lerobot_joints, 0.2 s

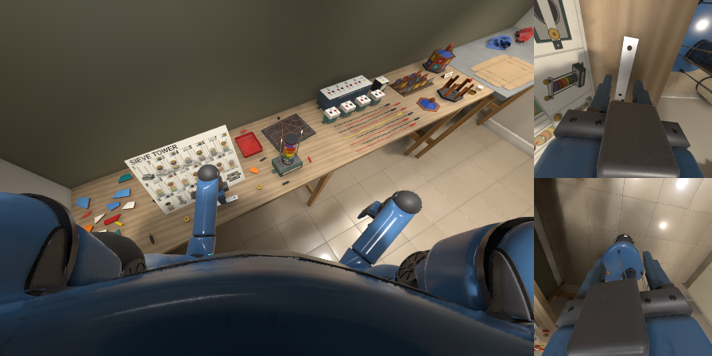R joints 40 -5 119 0 -113 0, 316 -416 99, 0 0 -100, -65 -76 0, 69. L joints 3 -3 107 0 -104 -70, 414 233 50, 0 0 -100, -92 -38 0, 40. Torso joints 772. Base. Camera 96 3 840, 48 2 -87, 5 -100 0
{"right_j1.pos": 40.2, "right_j2.pos": -5.3, "right_j3.pos": 118.5, "right_j4.pos": -0.1, "right_j5.pos": -113.3, "right_j6.pos": -0.1, "right_grip.pos": 73, "left_j1.pos": 3.0, "left_j2.pos": -3.0, "left_j3.pos": 107.1, "left_j4.pos": 0.1, "left_j5.pos": -104.2, "left_j6.pos": -70.5, "left_grip.pos": 43, "t1.pos": 771.7, "forward.pos": 0.0, "left.pos": 0.0, "turn_left.pos": 0.0}

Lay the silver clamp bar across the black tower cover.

{"right_j1.pos": 40.2, "right_j2.pos": -5.4, "right_j3.pos": 118.6, "right_j4.pos": -0.1, "right_j5.pos": -113.3, "right_j6.pos": -0.1, "right_grip.pos": 73, "left_j1.pos": 2.9, "left_j2.pos": -3.1, "left_j3.pos": 106.6, "left_j4.pos": 0.0, "left_j5.pos": -103.6, "left_j6.pos": -70.4, "left_grip.pos": 43, "t1.pos": 771.7, "forward.pos": 0.0, "left.pos": 0.1, "turn_left.pos": 0.0}
